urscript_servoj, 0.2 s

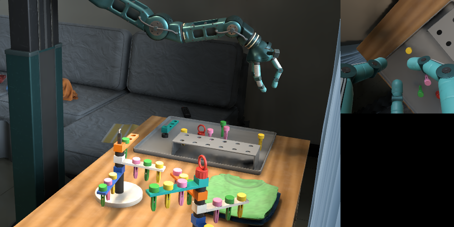R joints -5 57 45 10 -46 165, 779 72 254, 29 3 -96, -92 -27 -29, 36, tips 0 -26 153, 23 13 153, -23 13 153. Torso joints 696. Base. Camera 965 -1640 702, -28 90 -32, 95 31 5
servoj([-0.0821, 0.9930, 0.7903, 0.1757, -0.8053, 2.8723])
rq_move(193)
set_thumb([0.000, -0.026, 0.153])
set_index([0.023, 0.013, 0.153])
set_middle([-0.023, 0.013, 0.153])
set_torso([0.696])
set_base([0.000, 0.000, 0.0000])

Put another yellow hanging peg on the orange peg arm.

servoj([-0.0821, 0.9970, 0.8008, 0.1731, -0.8204, 2.8750])
set_index([0.022, 0.013, 0.153])
set_middle([-0.022, 0.013, 0.153])
set_torso([0.675])
set_base([0.000, 0.000, 0.0005])
